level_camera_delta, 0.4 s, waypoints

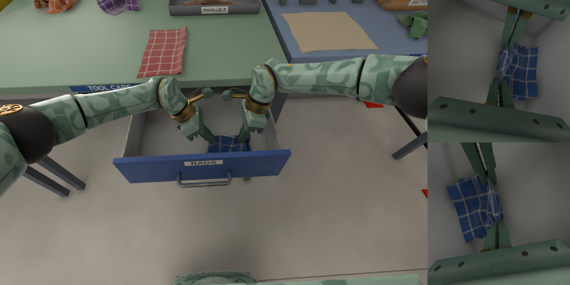R 89 527 372, -22 96 -19, -7 18 98, 4. L -7 526 368, 57 81 -11, 6 -18 -98, 4. Base. Head -3 56. Camera 1270, 0 83 56, 100 0 0

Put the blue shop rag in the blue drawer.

R497507528509500500496 L497506529509499501496 B500500500
